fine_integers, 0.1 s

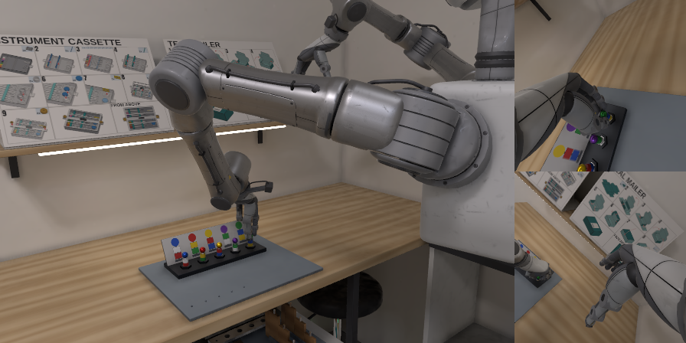R 544 -139 452, 0 0 -100, 100 0 0, 104, tips 9 -10 133, 25 112 135, 7 113 135, -11 113 131. L 621 43 63, -1 0 -100, -58 81 0, 17, tips 16 -33 134, 26 -66 135, 7 -67 135, -12 -46 60. Base. Camera -158 824 497, 67 -70 -23, -73 -69 -2
54405,-13876,45200,-22198,-22210,39,10370,876,-1000,13306,2490,11226,13491,653,11269,13534,-1139,11309,13134,62134,4257,6318,9586,-29791,-4,1711,1577,-3343,13373,2580,-6614,13527,677,-6733,13508,-1152,-4612,6024,0,0,0

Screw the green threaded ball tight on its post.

54460,-13936,45166,-22206,-22216,44,10370,877,-993,13308,2491,11221,13493,655,11266,13535,-1140,11305,13136,62166,4113,6334,16434,-26728,54,1763,1535,-3293,13367,2581,-6774,13528,676,-6762,13508,-1153,-4532,6595,-24,6,2
